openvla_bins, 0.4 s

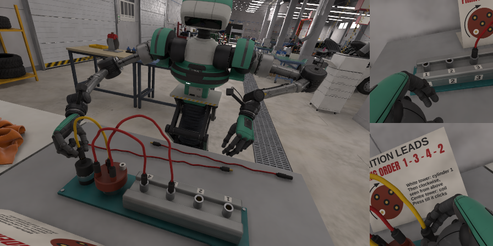R -335 87 562, 62 78 -13, -58 34 -74, 16, tips 15 31 124, 24 62 126, 6 61 126, -10 40 66, -21 39 59. L 151 93 655, -52 76 40, -3 -48 88, 25, tips 16 -27 124, 24 -67 126, 6 -67 125, -10 -40 66, -21 -39 59. Base. Camera 523, 11 -87 -48

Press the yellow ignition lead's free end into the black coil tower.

128 128 128 128 128 128 1 131 149 117 126 119 123 127 116 122 128 128 126 128 128 127 128 128 128 128 128 128 66 128 128 128 128 128 128 128 128 128 128 128 128 128 128 128 128 128 128
